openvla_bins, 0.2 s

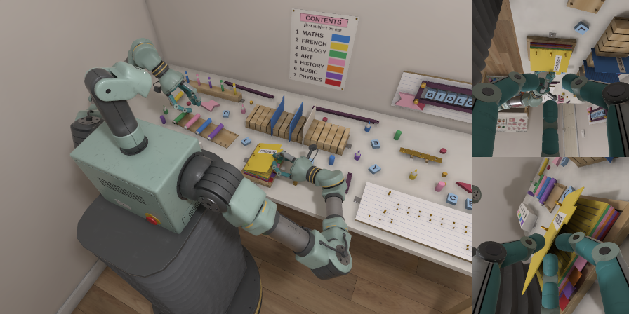R 157 7 1166, -70 -33 63, 28 68 67, 16, tips 0 -15 147, 13 8 147, -15 9 146. L -156 -193 1120, 62 64 45, -3 -55 83, 29, tips 0 23 147, 19 -11 147, -20 -11 147. Base. Camera 996, -10 -63 -77

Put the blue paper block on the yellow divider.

134 114 112 117 147 114 28 128 128 128 128 128 128 128 128 128 128 128 128 128 128 128 53 128 128 128 128 128 128 128 128 128 128 128 128
